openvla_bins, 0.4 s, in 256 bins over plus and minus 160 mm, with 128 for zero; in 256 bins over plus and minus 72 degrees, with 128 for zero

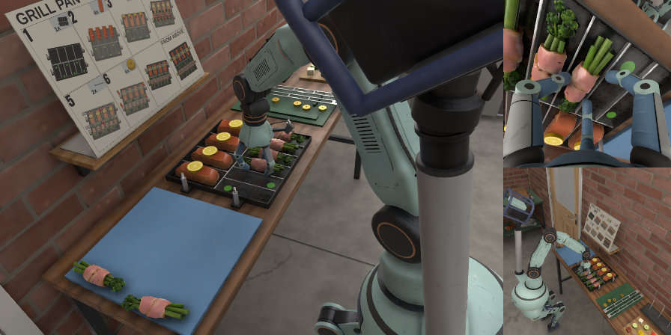R 22 -8 1073, 8 77 63, -45 59 -66, 58, tips 0 -36 146, 34 20 146, -31 18 147. Base. Camera 692, -10 -78 -62

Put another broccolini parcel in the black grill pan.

114 113 104 128 128 128 106 128 127 128 124 126 128 127 129 128 128 128 128
